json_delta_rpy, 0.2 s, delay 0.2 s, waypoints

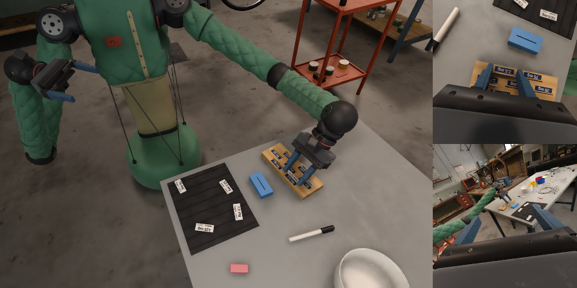R 576 -100 273, 54 84 -7, 83 -55 -12, 110. L 900 435 39, 16 -54 -83, -96 -27 -1, 49. Camera 1269 131 691, -64 13 -75, 26 96 -5

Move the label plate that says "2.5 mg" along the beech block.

{"right": {"position": {"x": 0.0, "y": 0.2, "z": 0.6}, "rotation": {"roll": 0.1, "pitch": -0.1, "yaw": 0.0}}, "left": {"position": {"x": -0.8, "y": 0.1, "z": -3.1}, "rotation": {"roll": 0.7, "pitch": 0.3, "yaw": 0.0}, "grip": 0.56}}
